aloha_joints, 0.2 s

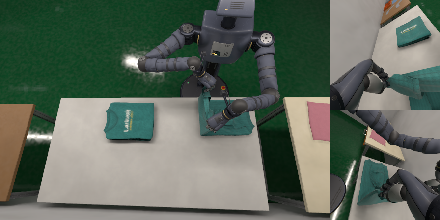R joints 84 44 -62 132 94 -74 15, 359 -49 1077, 0 0 -100, 29 96 0, 0, tips 13 38 126, 21 50 126, 4 52 126, -13 48 122, -27 49 109. L joints 76 16 -50 84 67 -86 3, 597 -1 1077, 1 0 -100, -60 80 0, 0, tips 15 -39 124, 22 -52 126, 6 -52 127, -12 -47 122, -28 -49 109. Torso joints 677. Base. Camera 910 -143 2107, -32 -12 -94, -19 98 -6
[1.319, 0.282, -0.869, 1.469, 1.168, -1.498, 0.052, 0.00, 0.015, -0.039, 0.124, 0.022, -0.052, 0.126, 0.006, -0.052, 0.127, -0.012, -0.047, 0.122, -0.028, -0.049, 0.109, 1.470, 0.772, -1.088, 2.301, 1.634, -1.300, 0.266, 0.00, 0.013, 0.038, 0.126, 0.021, 0.050, 0.126, 0.004, 0.052, 0.126, -0.013, 0.048, 0.122, -0.027, 0.049, 0.109, 0.677, 0.000, 0.000, 0.000]

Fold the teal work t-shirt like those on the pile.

[1.331, 0.238, -0.880, 1.430, 1.168, -1.491, 0.031, 0.00, 0.020, -0.077, 0.103, 0.019, -0.029, 0.115, 0.005, -0.038, 0.120, -0.012, -0.047, 0.122, -0.027, -0.049, 0.109, 1.466, 0.814, -1.074, 2.326, 1.640, -1.302, 0.281, 0.00, 0.018, 0.070, 0.112, 0.019, 0.034, 0.118, 0.004, 0.043, 0.122, -0.013, 0.048, 0.122, -0.027, 0.049, 0.109, 0.677, 0.000, 0.000, 0.024]
